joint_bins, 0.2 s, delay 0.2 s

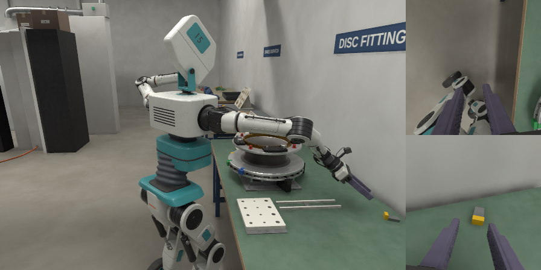R joints 92 70 -126 79 -145 57 109, 512 -704 98, 33 -72 -61, -91 -42 0, 48. L joints 138 69 -107 134 122 -98 -54, 281 261 314, 0 0 -100, 87 -49 0, 32. Torso joints 341. Base. Camera -704 -953 665, 65 71 -28, 73 -68 -1

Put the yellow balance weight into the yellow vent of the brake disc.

117 119 128 108 127 120 134 95 128 128 128 128 128 128 128 65 128 128 128 128
